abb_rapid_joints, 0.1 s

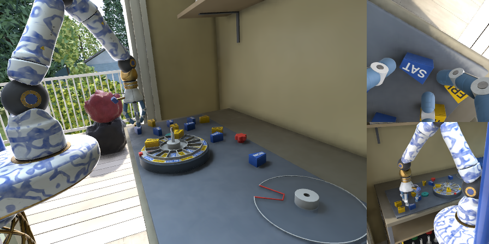R joints -11 22 6 120 -3 38 -51, 433 106 65, 0 0 -100, 34 94 0, 47, tips 0 -52 147, 18 11 146, -18 11 147. Torso joints 489. Base. Camera 44 -768 318, 57 77 -29, 78 -62 -10
MoveAbsJ [-10.8,21.9,5.7,120.2,-3.4,37.7,-51.1], vmax, fine, tool0;
g_MoveTo 46.8;
Set_thumb [0.0,-52.3,146.7];
Set_index [17.9,10.7,146.1];
Set_middle [-18.2,10.5,146.6];
Set_torso [489.4];
Set_base [0.0,0.0,0.0];

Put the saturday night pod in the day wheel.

MoveAbsJ [-10.9,22.7,5.7,120.3,-3.5,36.9,-51.0], vmax, fine, tool0;
g_MoveTo 46.6;
Set_thumb [0.0,-51.9,146.5];
Set_index [17.8,10.7,146.2];
Set_middle [-17.8,11.0,146.6];
